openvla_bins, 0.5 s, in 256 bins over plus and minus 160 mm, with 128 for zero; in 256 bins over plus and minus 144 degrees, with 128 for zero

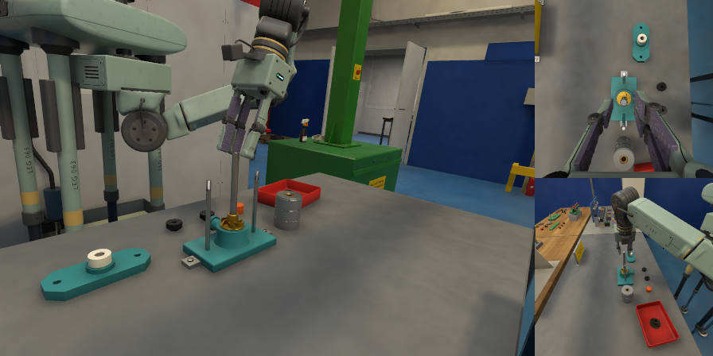R -46 -56 498, -30 95 0, -73 -23 64, 34. Base. Camera 273, 7 -96 -27

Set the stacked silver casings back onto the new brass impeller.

156 99 151 128 128 128 153 128 128 128
